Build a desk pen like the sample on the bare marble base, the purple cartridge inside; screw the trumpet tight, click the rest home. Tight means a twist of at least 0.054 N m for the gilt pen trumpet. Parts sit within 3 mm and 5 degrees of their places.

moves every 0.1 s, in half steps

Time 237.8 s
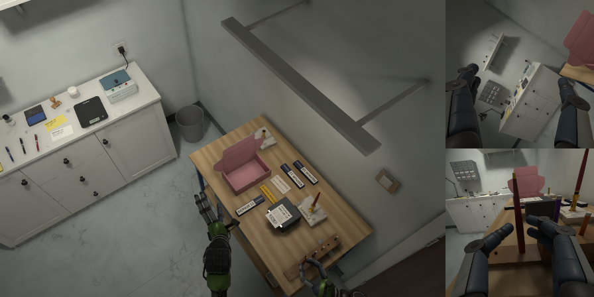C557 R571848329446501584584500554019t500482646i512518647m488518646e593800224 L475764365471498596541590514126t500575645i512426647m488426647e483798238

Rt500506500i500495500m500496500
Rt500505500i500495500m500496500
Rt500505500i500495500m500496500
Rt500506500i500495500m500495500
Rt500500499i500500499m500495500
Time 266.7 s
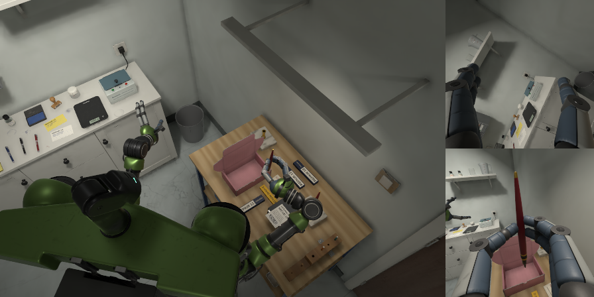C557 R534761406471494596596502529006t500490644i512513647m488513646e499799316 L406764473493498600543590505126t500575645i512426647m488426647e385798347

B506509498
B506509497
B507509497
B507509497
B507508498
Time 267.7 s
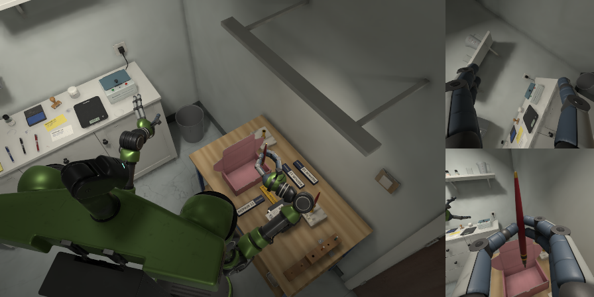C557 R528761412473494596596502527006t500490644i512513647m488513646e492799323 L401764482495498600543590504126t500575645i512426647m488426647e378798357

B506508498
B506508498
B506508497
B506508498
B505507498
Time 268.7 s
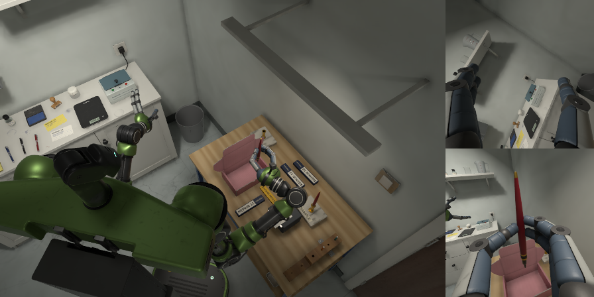C557 R523761419474494597597502526006t500490644i512513647m488513646e486799330 L398764490497498600543590503126t500575645i512426647m488426647e373798365

B504505499
B503504498
B502503499
B502503499
hold
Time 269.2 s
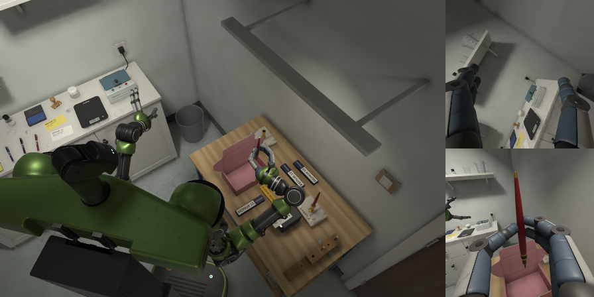C557 R522761420475494597597502525006t500490644i512513647m488513646e484799331 L397764491497498600543590503126t500575645i512426647m488426647e371798367

B501501500
B501501500
hold
hold
Rm500471484 B501501500
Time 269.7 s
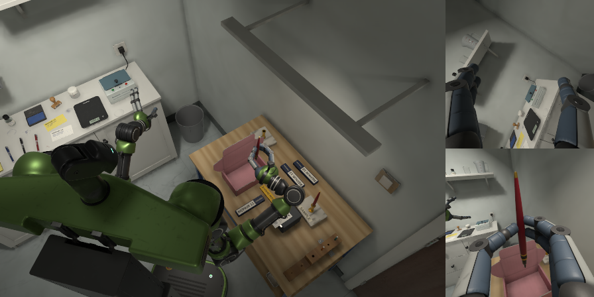C557 R522761420475494597597502525006t500490644i512513647m488513646e484799332 L397764492497498600543590503126t500575645i512426647m488426647e371798368

hold
B502502499
B502503499
B503504499
B503504499
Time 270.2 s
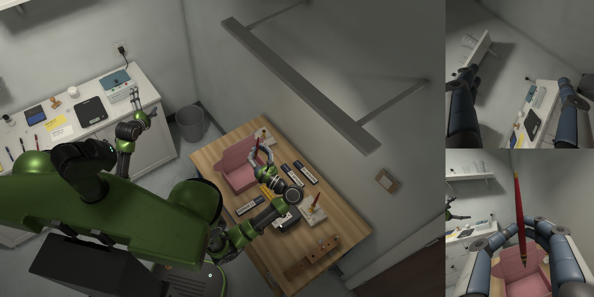C557 R521761421475494597597502525005t500490644i512513647m488513646e483799333 L396764493497498600543590503126t500575645i512426647m488426647e370798369

B503504499
B504505499
B504506498
B505506498
B505506498
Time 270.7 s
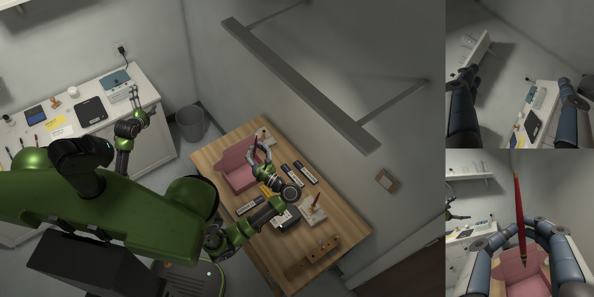C557 R520761423476494597597502524005t500490644i512513647m488513646e481799335 L395764496498498600543590503126t500575645i512426647m488426647e368798372

B505507498
B505508498
B506508498
B507507498
B507508498
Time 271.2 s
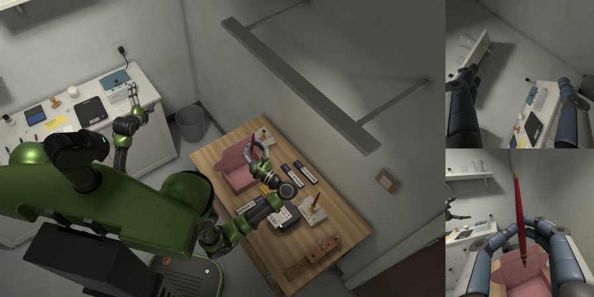C557 R517761427477494597597502524005t500490644i512513647m488513646e478799338 L393764500499498600543590502126t500575645i512426647m488426647e366798376

B506508498
B506509497
B507509497
B507509497
B507508498
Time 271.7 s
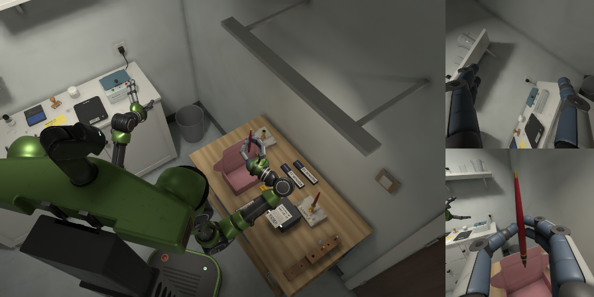C557 R514761430478494597597502523005t500490644i512513647m488513646e475799342 L391764505500498600543590502126t500575645i512426647m488426647e363798381

B507509498
B507509498
B506509497
B506508497
B507508497
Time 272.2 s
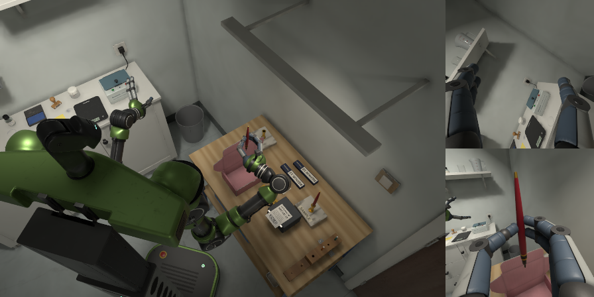C557 R512761434478494597598502522005t500490644i512513647m488513646e471799346 L389764510501498600543590502126t500575645i512426647m488426647e359798386

B507508498
B506508498
B506508498
B506508498
B505507498
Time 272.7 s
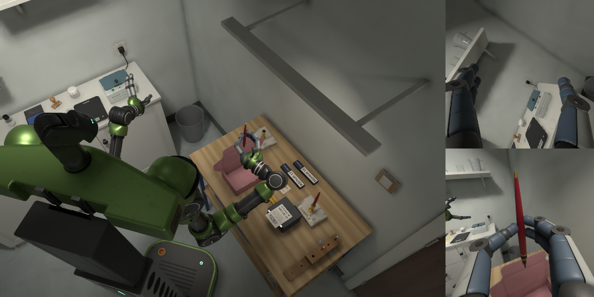C557 R509761437479494598598502521005t500490644i512513647m488513646e468799350 L387764514501498600543590501126t500575645i512426647m488426647e357798391

B505506498
B505506498
B505506498
B504505499
B504505499
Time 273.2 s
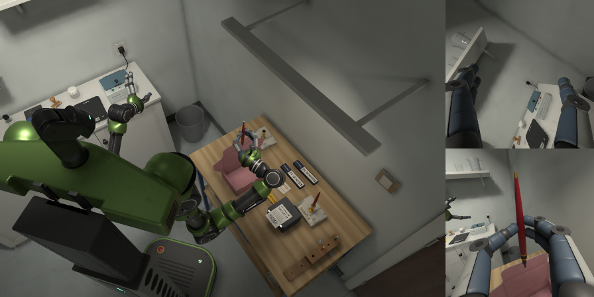C557 R508761439480494598598502520005t500490644i512513647m488513646e466799353 L386764517502498600543590501126t500575645i512426647m488426647e355798394

B503504499
B503504499
B502503499
B502503499
hold
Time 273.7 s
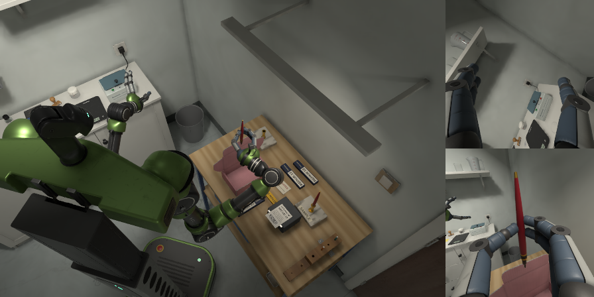C557 R506761441480494598598502520005t500490644i512513647m488513646e464799355 L385764519502498600543590501126t500575645i512426647m488426647e353798396

B501501500
hold
hold
B500501500
B501501499
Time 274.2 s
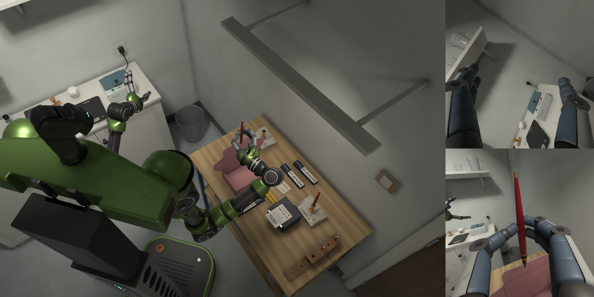C557 R506761441480494598598502520005t500490644i512513647m488513646e464799355 L385764519502498600543590501126t500575645i512426647m488426647e353798397

B502502499
B502503499
B502503499
B503503499
B504504499
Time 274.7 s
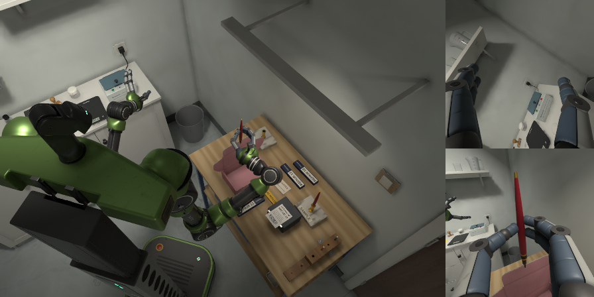C557 R506761442480494598598502520005t500490644i512513647m488513646e463799356 L385764521503498600543590501126t500575645i512426647m488426647e352798398

B504505499
B504506499
B504506498
B505506498
B505506498
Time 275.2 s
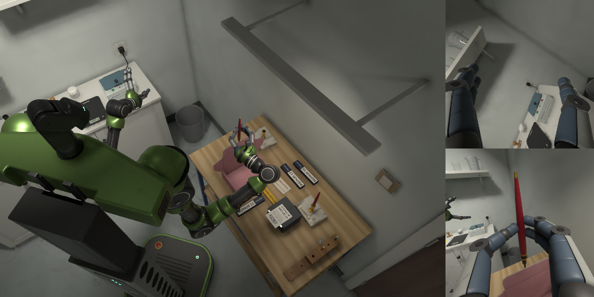C557 R504761445481494598598502519005t500490644i512513647m488513646e461799359 L383764524503498600543590500126t500575645i512426647m488426647e350798402

B505507498
B506508498
B506508498
B506508498
B506508498
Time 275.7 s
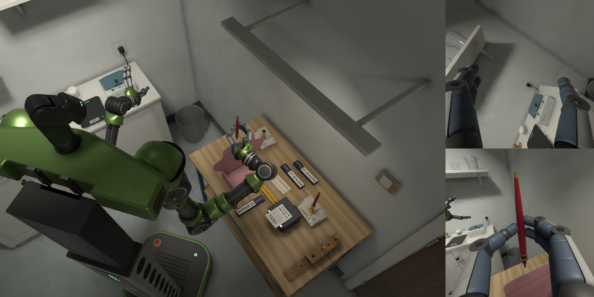C557 R501761448482494598598502518005t500490644i512513647m488513646e458799362 L382764529504498600543590500126t500575645i512426647m488426647e348798406

B507508498
B507509497
B507509497
B507509497
B507508498
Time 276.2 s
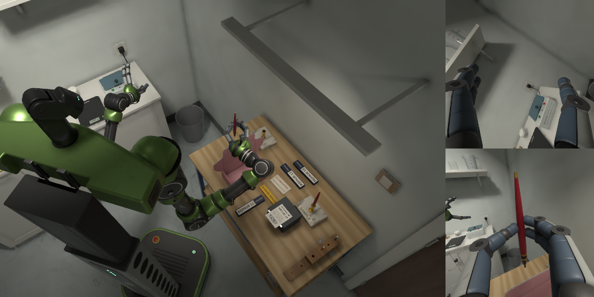C557 R499761452483494598598502517005t500490644i512513647m488513646e455799366 L380764533505498600543590500126t500575645i512426647m488426647e345798411

B507509498
B507509498
B506509497
B506508497
B506508498
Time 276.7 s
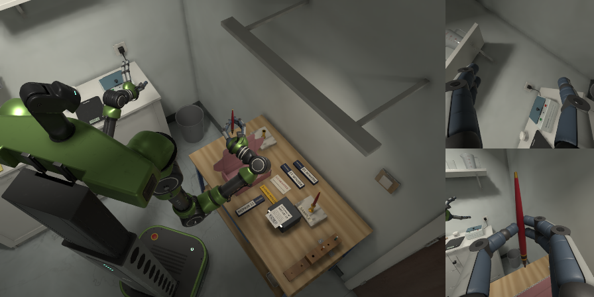C557 R497761456484494598599502516005t500490644i512513647m488513646e451799371 L378764538506498600543590499126t500575645i512426647m488426647e342798416

B507508498
B506508498
B506508498
B506507498
B506507498
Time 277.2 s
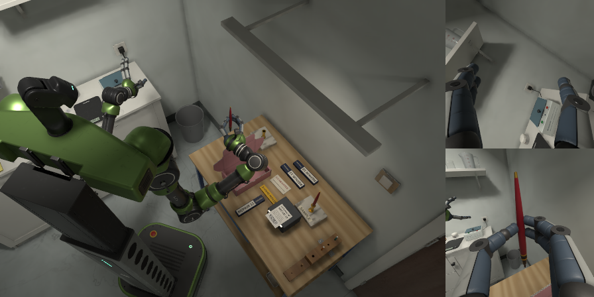C557 R494761459484494599599502516005t500490644i512513647m488513646e449799375 L377764543507498600543590499126t500575645i512426647m488426647e340798421

B505506498
B504506498
B504505498
B504505499
B503505499
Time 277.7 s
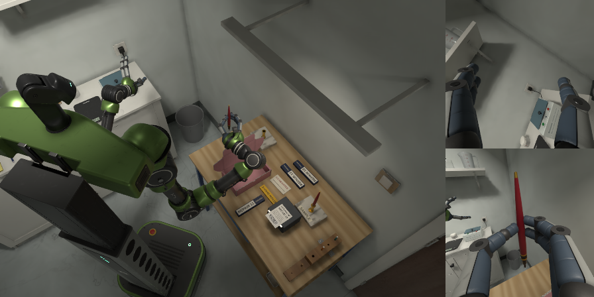C557 R493761462485494599599502515005t500490644i512513647m488513646e447799377 L376764546507498600543590499126t500575645i512426647m488426647e338798424

B503504499
B502503499
B502502499
B502502499
hold
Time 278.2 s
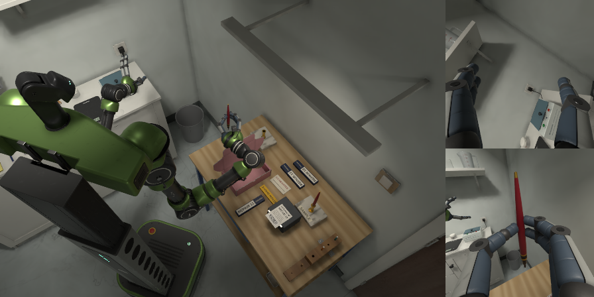C557 R492761463485494599599502515005t500490644i512513647m488513646e445799379 L375764547508498600543590499126t500575645i512426647m488426647e337798426

hold
B500501500
hold
B501501500
B501502500
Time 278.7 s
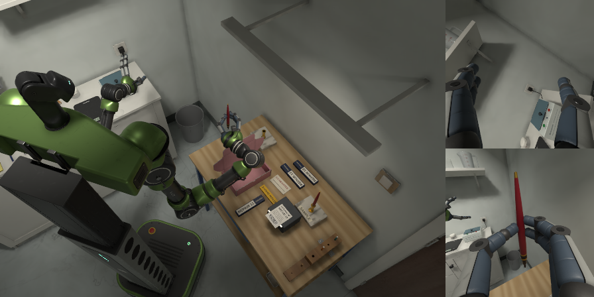C557 R492761463485494599599502515005t500490644i512513647m488513646e445799379 L375764547508498600543590499126t500575645i512426647m488426647e337798427

B502503499
B502503499
B503503499
B503504499
B504505498
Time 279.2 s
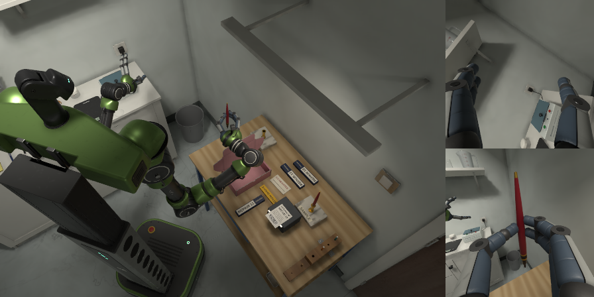C557 R491761465486494599599502514005t500490644i512513647m488513646e444799381 L374764549508498600543590498126t500575645i512426647m488426647e336798429

B504505498
B504505499
B505506499
B505507498
B505507498
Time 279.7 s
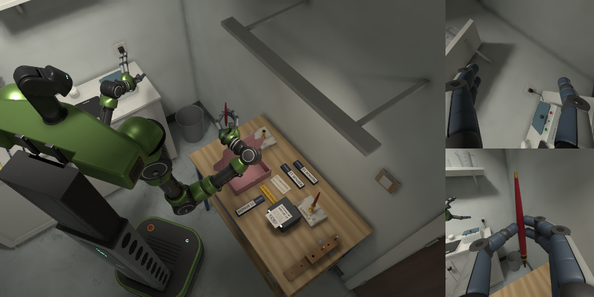C557 R490761467486494599599502514005t500490644i512513647m488513646e442799384 L374764552509498600543590498126t500575645i512426647m488426647e334798432

B505507498
B506508498
B507508497
B507508497
B507508498
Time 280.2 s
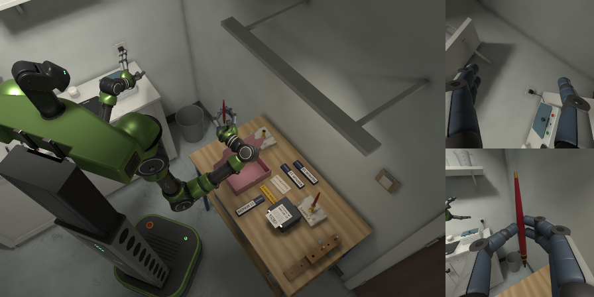C557 R488761471487494599599502513005t500490644i512513647m488513646e439799387 L372764557510498600543590498126t500575645i512426647m488426647e332798437

B506509498
B506509498
B507509497
B507508497
B507509497
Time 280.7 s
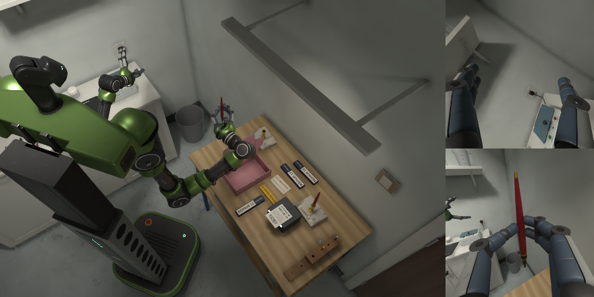C557 R485761474488494599599502512005t500490644i512513647m488513646e436799392 L371764562510498599543590497126t500575645i512426647m488426647e329798442

B507509498
B507509498
B506508498
B506508498
B506508498
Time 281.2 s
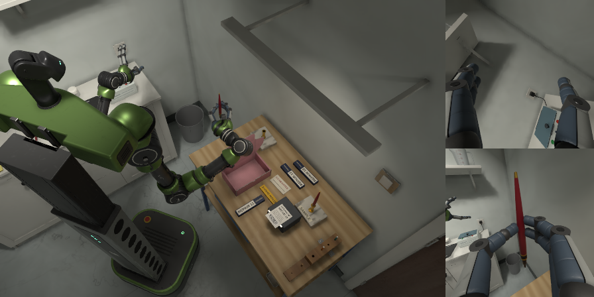C557 R483761478489494599599502511005t500490644i512513647m488513646e433799396 L369764567511498599543590497126t500575645i512426647m488426647e326798447

B506508497
B506508497
B506507498
B506507498
B505506498
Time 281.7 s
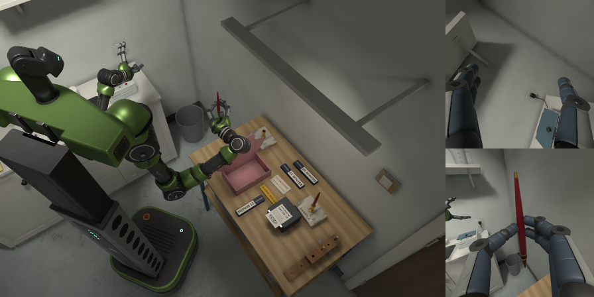C557 R481761482490494599599502510005t500490644i512513647m488513646e431799400 L368764571512498599543590497126t500575645i512426647m488426647e324798452

B505506498
B504505499
B504505499
B503505499
B503504499
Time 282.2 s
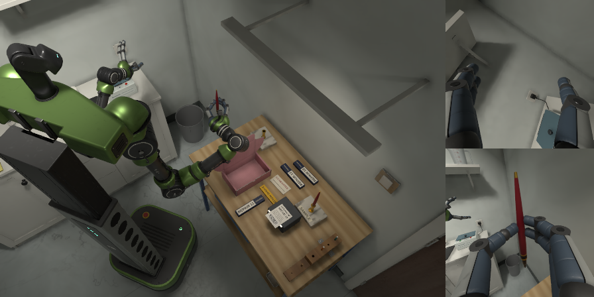C557 R480761484490494599599502510005t500490644i512513647m488513646e429799402 L367764574513498599543590496126t500575645i512426647m488426647e323798455

B503503499
B502503499
B502503499
hold
hold
